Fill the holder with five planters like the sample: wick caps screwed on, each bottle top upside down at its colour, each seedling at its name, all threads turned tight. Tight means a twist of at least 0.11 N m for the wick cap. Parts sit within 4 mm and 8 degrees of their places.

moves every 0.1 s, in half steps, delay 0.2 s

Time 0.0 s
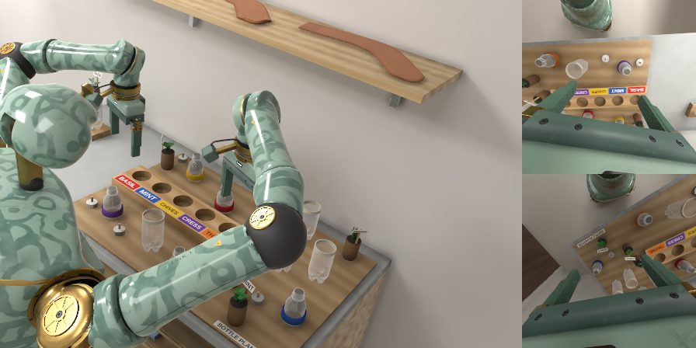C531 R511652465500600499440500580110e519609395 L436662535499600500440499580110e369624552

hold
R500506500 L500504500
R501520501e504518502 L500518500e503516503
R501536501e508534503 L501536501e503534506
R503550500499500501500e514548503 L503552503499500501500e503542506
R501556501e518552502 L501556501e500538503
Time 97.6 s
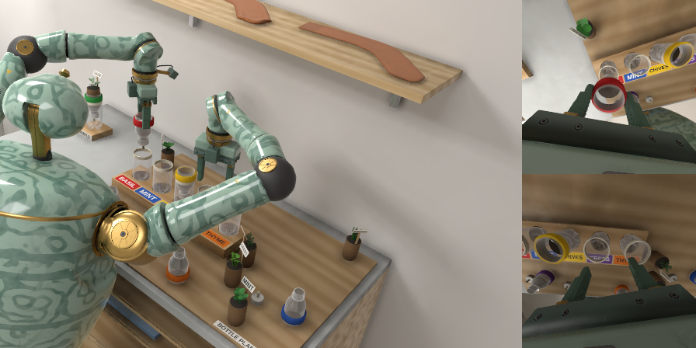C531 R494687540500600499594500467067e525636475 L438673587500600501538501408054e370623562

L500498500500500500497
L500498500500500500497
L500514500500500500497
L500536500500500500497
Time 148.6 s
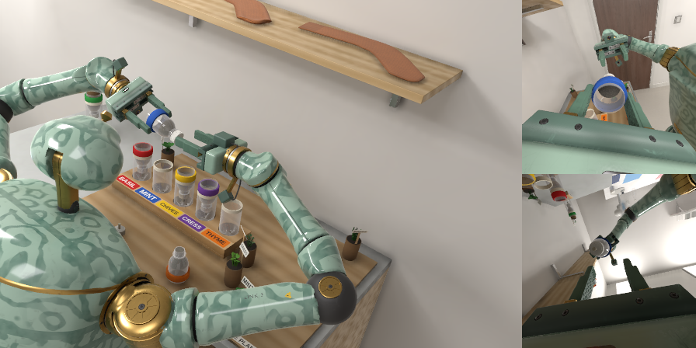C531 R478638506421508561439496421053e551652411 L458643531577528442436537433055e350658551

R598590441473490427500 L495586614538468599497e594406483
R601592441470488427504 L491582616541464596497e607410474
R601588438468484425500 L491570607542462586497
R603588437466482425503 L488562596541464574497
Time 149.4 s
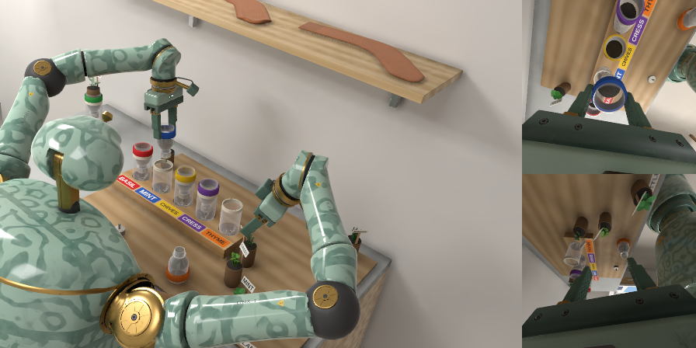C531 R521674480463589527464513408068e547643396 L455672572505600497453499412055e387629544

R568548458472484458500e500496511 L500502500501500501500
R545532472480488470500e503502509
R522516485
R507504496496498493500 L500498500500500500497
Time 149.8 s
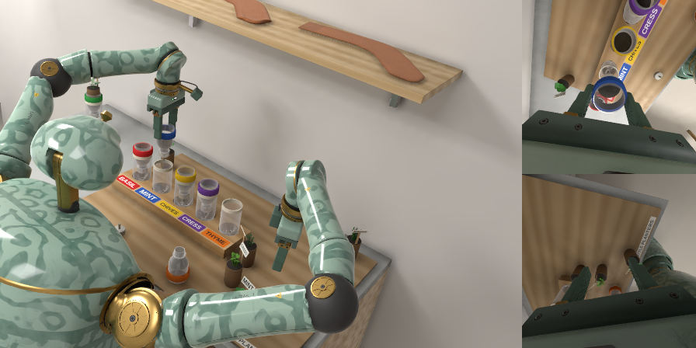C531 R537686470495600503479502402068e546641396 L455673574499600501455500411055e391627543

L499498499500500500497
R499498499 L499498499500502500497
L499498499500502500497
L499500499500500500497
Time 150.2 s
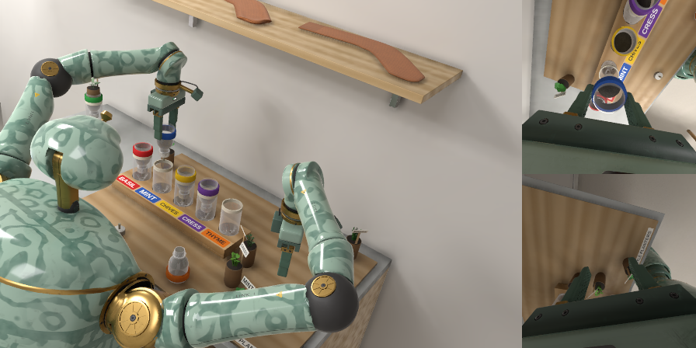C531 R539687469500600500481500402068e546641397 L455673574499600501454500411055e391627543

L500500500500500500497
L500500500499500499497
L499498499500500500497
L499502499501500499497
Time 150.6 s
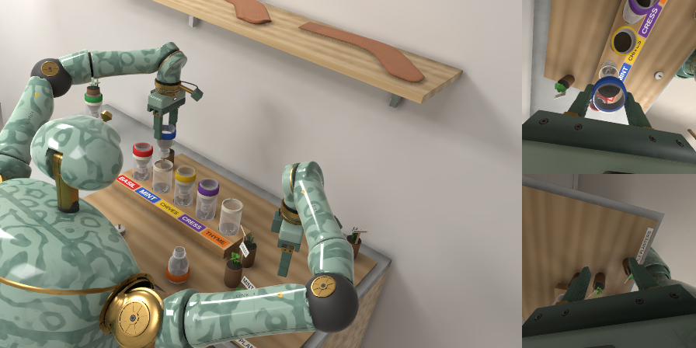C531 R539687469500600500481500402068e546641397 L455673574499600500454500411055e391628543

L499522499500500497497
L497546500497500497497
L497568500499500499497
L500576500499500499497
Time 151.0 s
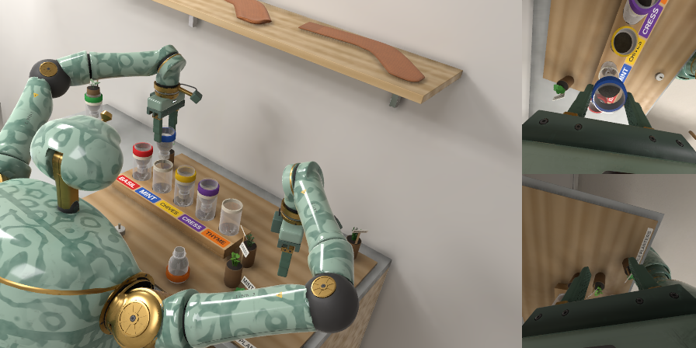C531 R539687469500600500481500402068e546641397 L455678574501600500454500411055e389630545

L500568497500500500497
L499556499500500500497
L499542499500500500497
L499532499500500500497
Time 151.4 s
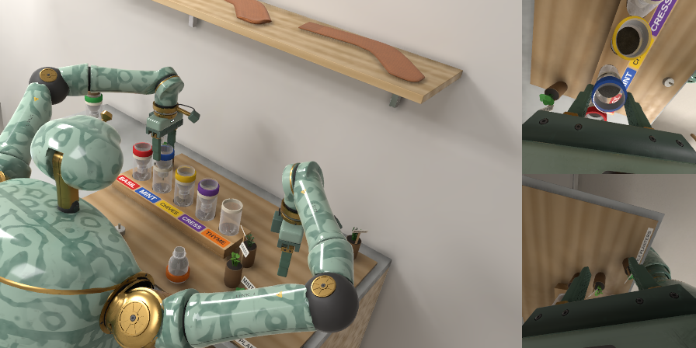C531 R539687469500600500481500402068e546641397 L455692574501600500454500411055e387635548

L500516500501500499497
L500504500500500500497
L499498499500500500497
L499498499500500500497
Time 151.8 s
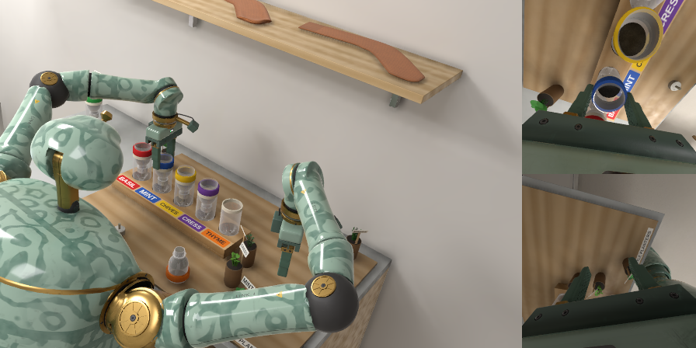C531 R539687469500600500481500402068e546641397 L455698574501600500454501411055e386639550

L499498499500500500514
hold
hold
hold
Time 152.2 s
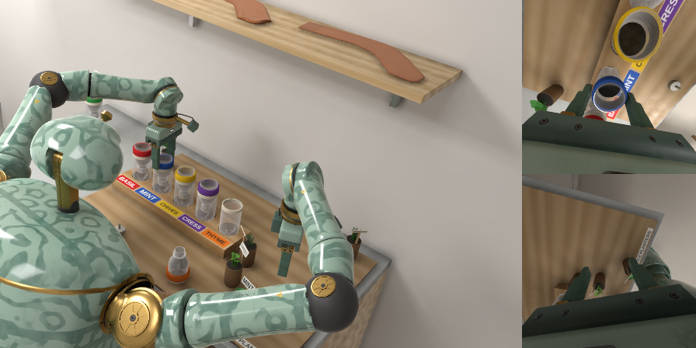C531 R539687469500600500481500402068e546641397 L455698574501600500454500411069e387639550

L500496500
L500478500
L497456494500496500497
L489440477500482500500
L477438455500462500497
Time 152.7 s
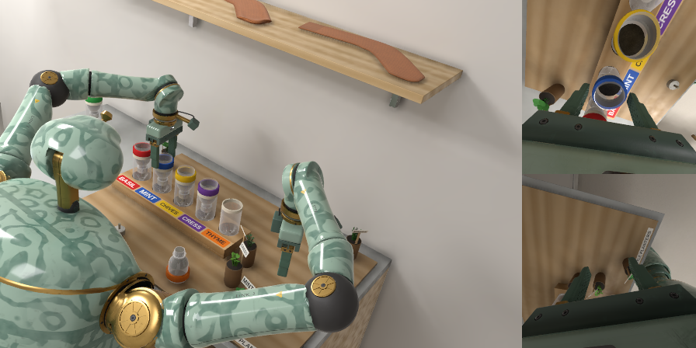C531 R539687469500600500481500402068e546641397 L455693574501600500455500411066e387637549

L464476427500438500500
L456520404499418501497
L451544392499408501500
L451546389499406501497e449510501
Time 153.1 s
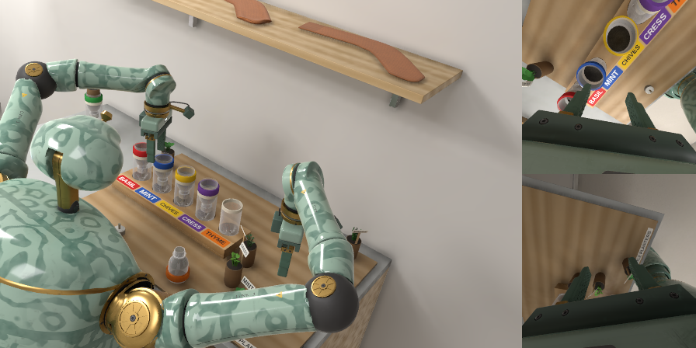C531 R539687469500600500481500402068e546641397 L449688560501600500495500400060e377633547

L453546388499406501500
L453550391499408501497
L459562407499422501500
L468572428497440500497
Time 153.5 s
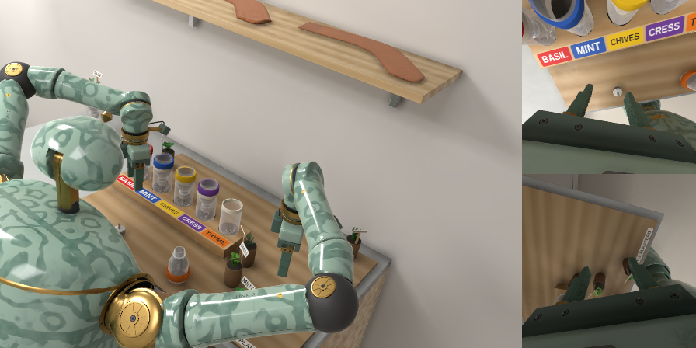C531 R539687469500600500481500402068e546641397 L440697539501600501553501415054e369635547

L482568460497466500500
L493552484497488500497
L499528496
L499510499500500500497
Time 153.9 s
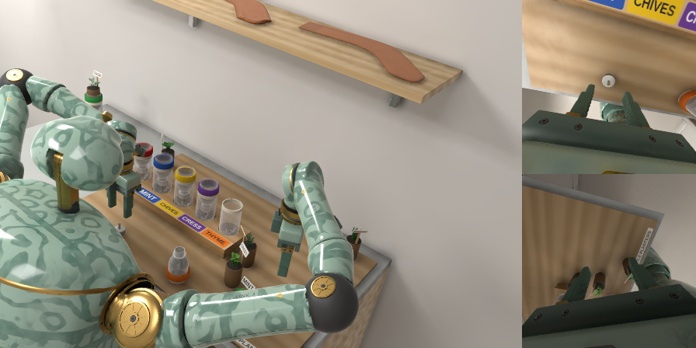C531 R539687469500600500481500402068e546641397 L435712527501600500580500440048e368641551

hold
hold
L500528500
L499556501e514518509
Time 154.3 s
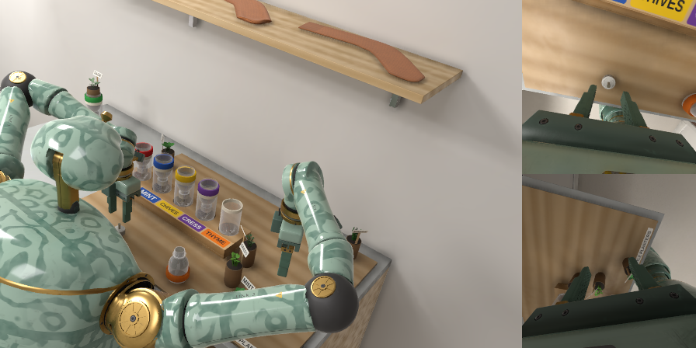C531 R539687469500600500481500402068e546641397 L435713527501600500580500440045e369642551

L499566501e517526512
L499556499
L500532497
L499510499
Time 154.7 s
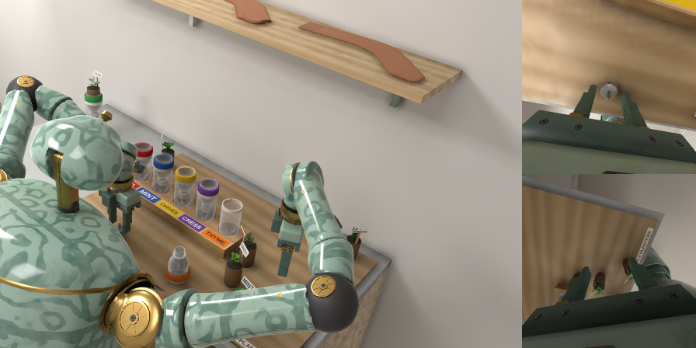C531 R539687469500600500481500402068e546641397 L435724527500600500580500440045e371645553

L500500500500500500500
L499498499500500500494
hold
L500498500500500500494
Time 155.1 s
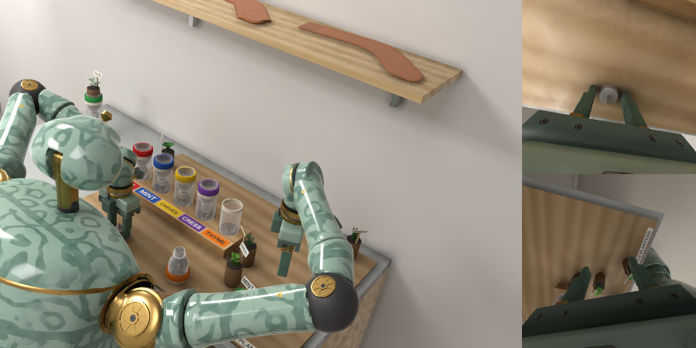C531 R539687469500600500481500402068e546641397 L435727527500600500580500440039e372648554

hold
L499500499500500500494
hold
L499500499500500500494
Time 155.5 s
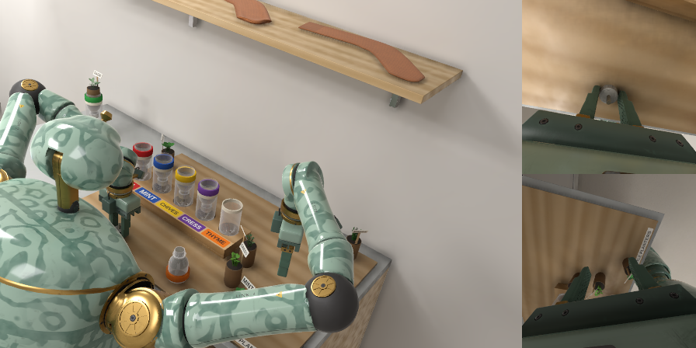C531 R539687469500600500481500402068e546641397 L435726527500600500580500440031e372648554

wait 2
L507480493500494500500
L519460482500484500500
L545450463500464500500
L570448443500444500500
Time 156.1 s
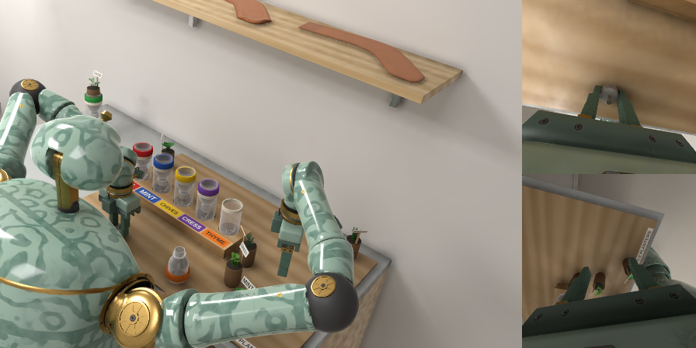C531 R539687469500600500481500402068e546641397 L435725526500600500581500441030e373647554

L589446428500432500500e607466479
L595446422499426499500e611466467
L596446421499424499500
L595446422499424499500
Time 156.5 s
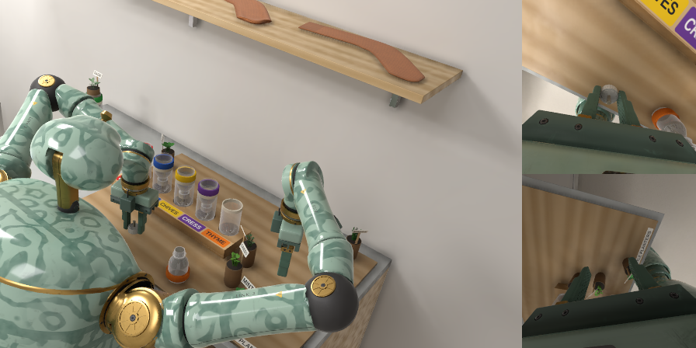C531 R539687469500600500481500402068e546641397 L452713514500600501598500481030e395639549

L592448425499426499500
L583452431499434499500
L564462445499450499500
L542474466499466499500
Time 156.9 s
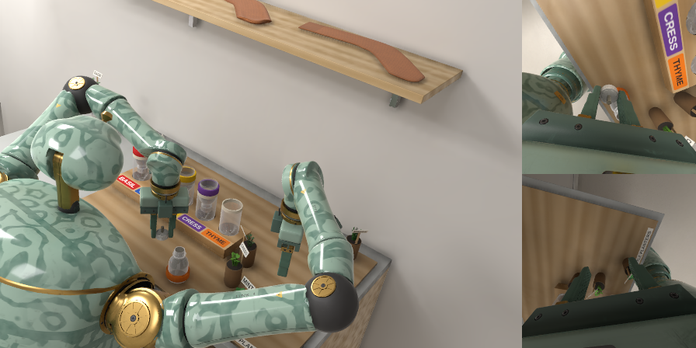C531 R539687469500600500481500402068e546641397 L469703500500600501596500529030e411635540

L522488485500482497500
L506496495501494499500
hold
L499498501500500500500
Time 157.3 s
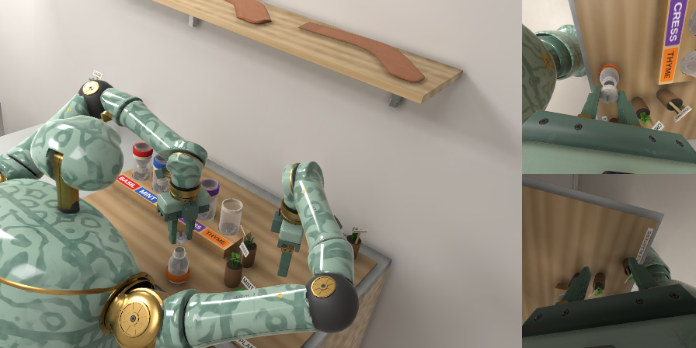C531 R539687469500600500481500402068e546641397 L479697492500600501584499554030e421633532

L499502501
L499516501
L499530501
L499534501
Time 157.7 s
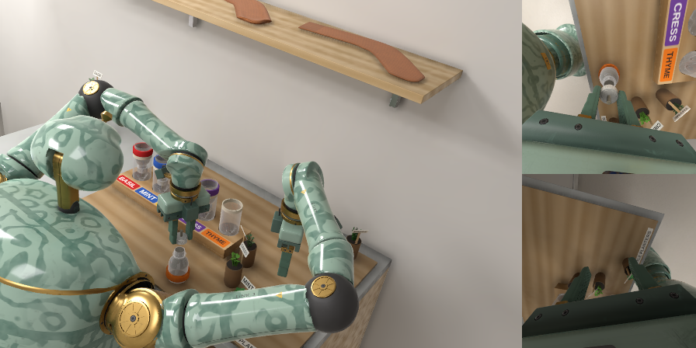C531 R539687469500600500481500402068e546641397 L479697492500600501584499554030e421633533

L499530501
L499524499
L499516499
L499508499
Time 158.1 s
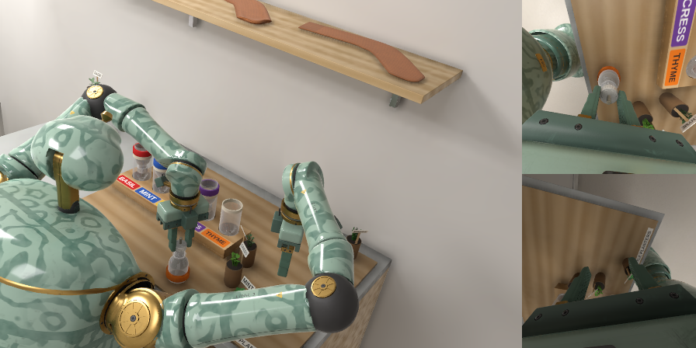C531 R539687469500600500481500402068e546641397 L479705492500600501584499554030e422637534

hold
hold
L499504501500526500500
L499506501500556500500
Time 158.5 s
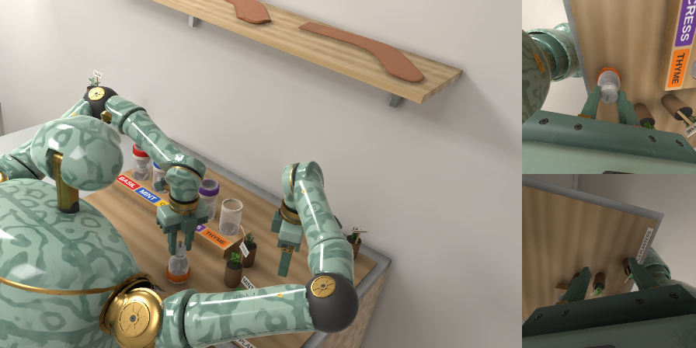C531 R539687469500600500481500402068e546641397 L479706492500600501584499554030e423637534

L497506500500582500500
L497506500500598500500
L497506500500606500500
L497506500500608500500
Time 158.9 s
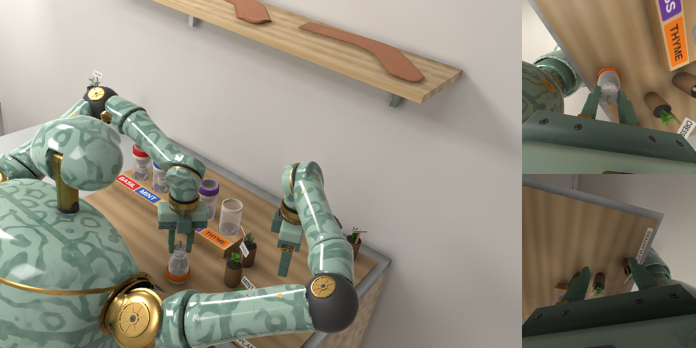C531 R539687469500600500481500402068e546641397 L479706492501600500599499513030e423637534

L497506500500608500500
L497506500500608500500
L497506500500608500500
L497506500500608500500
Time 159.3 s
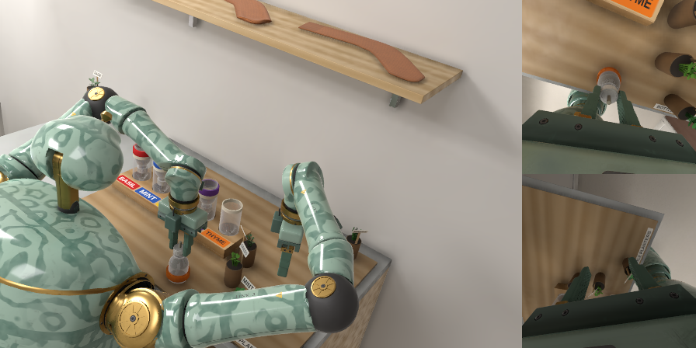C531 R539687469500600500481500402068e546641397 L479706492501600500573500432030e422637535

L499506501500608500500
L499506501500608500500
L497506500500608500500
L497506500501608499500
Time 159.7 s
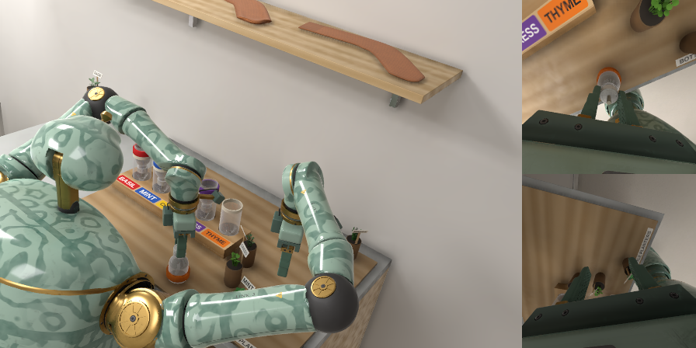C531 R539687469500600500481500402068e546641397 L479706492501600500513500401030e422637535

L499506501501608499500
L499506501501608501500
L499506501501608501500
L499506501500610500500
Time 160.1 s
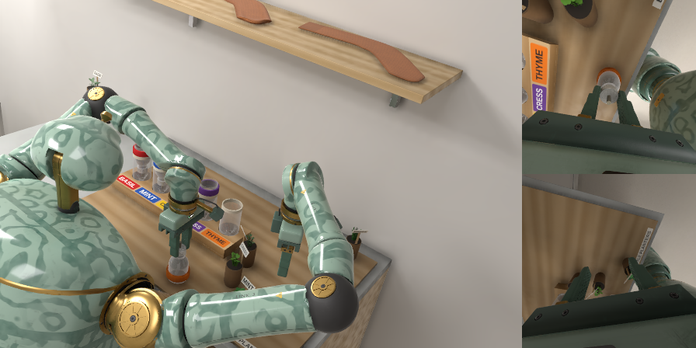C531 R539687469500600500481500402068e546641397 L479706492501600500432501427030e423637534

L499506501500608500500
L499506501500608500500
L499506501500608500500
L499506501501610499500
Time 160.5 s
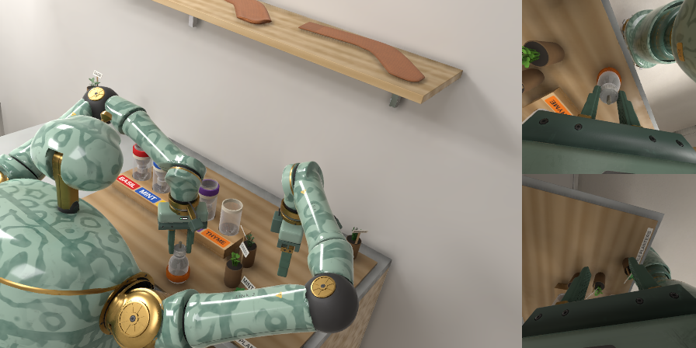C531 R539687469500600500481500402068e546641397 L479706492501600500401501487030e423637534

L499506501501610499500
L499506501501610501500
L499506501501608501500
L499506501500606500500
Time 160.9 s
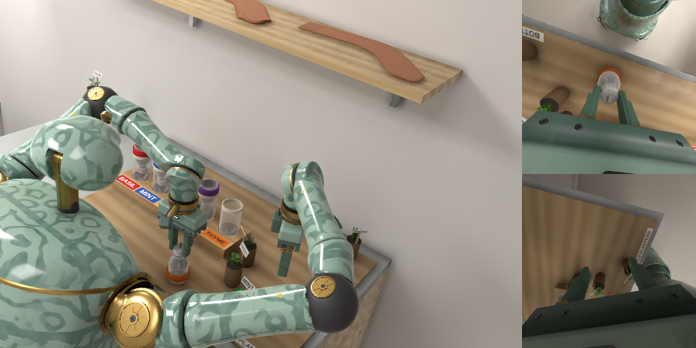C531 R539687469500600500481500402068e546641397 L479706492501600500421501562030e422637534

L499506501500596500500
L499506501500580500500
L499506501501548499500
hold
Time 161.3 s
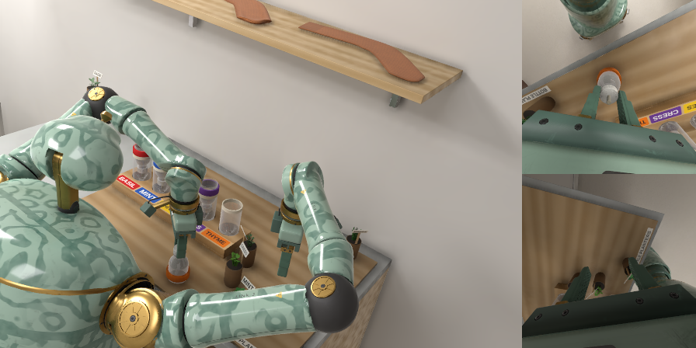C531 R539687469500600500481500402068e546641397 L479707492500600500482500598030e423637534

hold
hold
R487492509508484509500 L498486504497496497500
R471482519516466518500 L497462506492488491500e467484514
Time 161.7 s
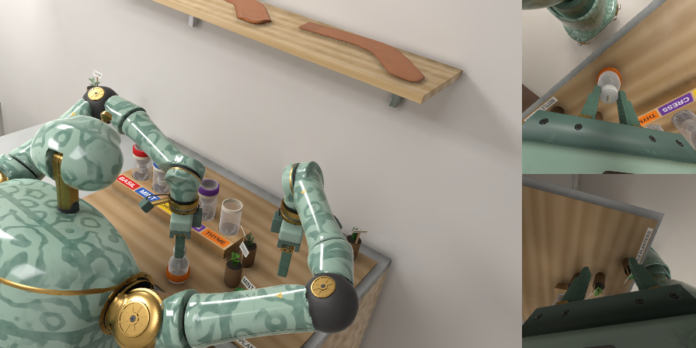C531 R539687469500600500481500402068e546641397 L479707492501600500495500600030e422637534

R454468527529446525500 L495434513477472475500
R438456533541430532500 L492418521459454462500
R428450540556422533500 L489410529441442454500
R426446544566420529500 L488404534429440454500
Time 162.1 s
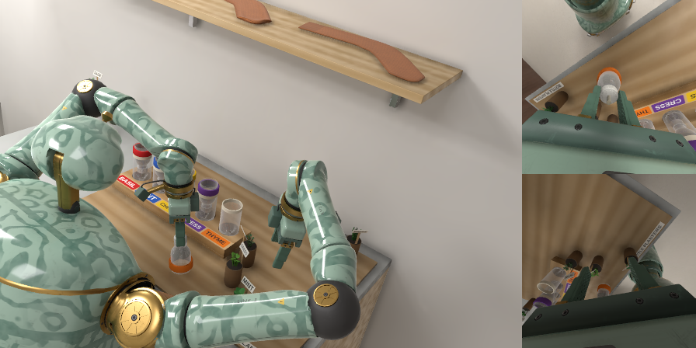C531 R532682473483598513510515402068e547643396 L479697494515598490481513597030e415635539

R426444541574424524500 L488400534422444458500
R427440539581428520500 L486396535413448463500
R428440540589434513500e507536488 L486396538408456469500
R428438540594442510500e506534492 L483394540405464471500e409584508
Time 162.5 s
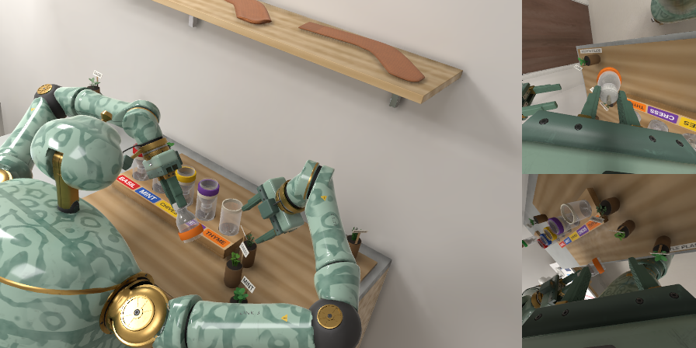C531 R517671482451578538550561439068e549651393 L476677501555573459458567562030e387649554

R429436539599452506500 L482396539405474474500
R432436536602460503500 L482404536412482476500
R437438535602470500500 L486428529431492482500
R442442532599480500500 L491450520452498487500
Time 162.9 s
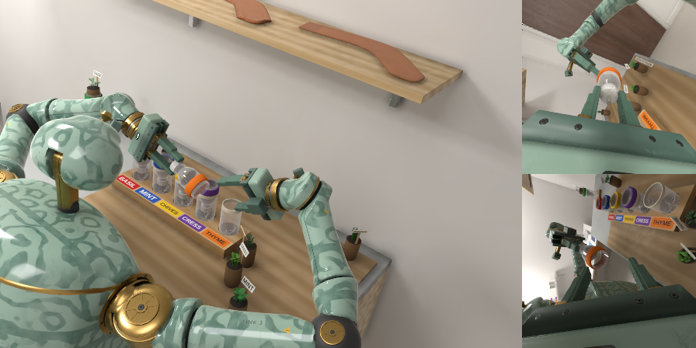C531 R502658490428542555557581513068e551658392 L472655509577524441467594495030e367667557

R457454524579490500500 L497474508475500494500
R470468515555496500500
R484482507528500501500
R493494501510500502500
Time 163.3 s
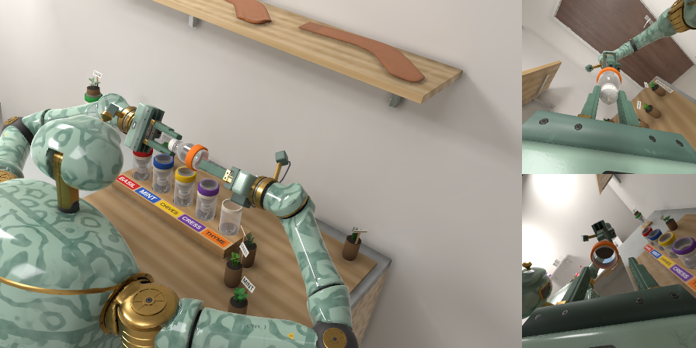C531 R490646497420503560553552567068e553669398 L471646512580500440474591466030e363677557

R499500499
hold
R496500501
R483500511
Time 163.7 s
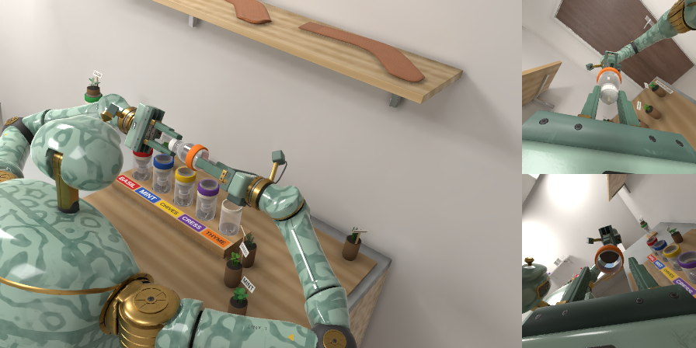C531 R490646497420500560553549569068e553670399 L471646512580500440474591467030e363677557

R470500523
R462500527
R465500524
R480498513
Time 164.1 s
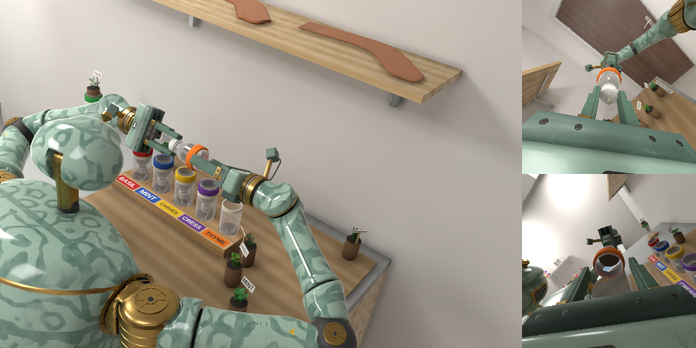C531 R485646500420500560552549569068e553670402 L471646512580501440474591467030e363677557

hold
R499500499
R499500499500502500497
R499500499499500499497
